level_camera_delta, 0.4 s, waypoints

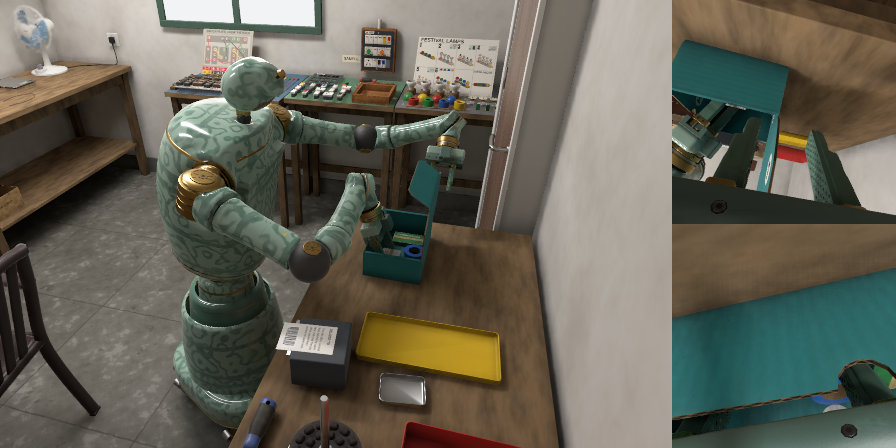R 137 771 1067, 38 92 -13, 28 1 96, 74. L 305 669 1265, -23 66 -71, 96 3 -28, 40. Base. Camera 794, 0 53 85, 100 0 0

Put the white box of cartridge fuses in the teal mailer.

R500501500500501501507 L501501500499500500500 B500500500
